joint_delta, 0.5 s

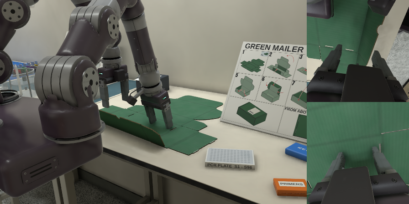R joints -21 53 -5 107 -22 14 44, 498 -44 17, 23 -1 -97, -5 -100 0, 70. L joints -18 29 5 115 0 31 -75, 405 78 103, 0 0 -100, -100 6 0, 77. Torso joints 726. Base. Camera -295 -754 448, 69 65 -32, 67 -74 -6

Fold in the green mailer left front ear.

R502513505494493491504500 L559422520592500466549466 T499 B500500500
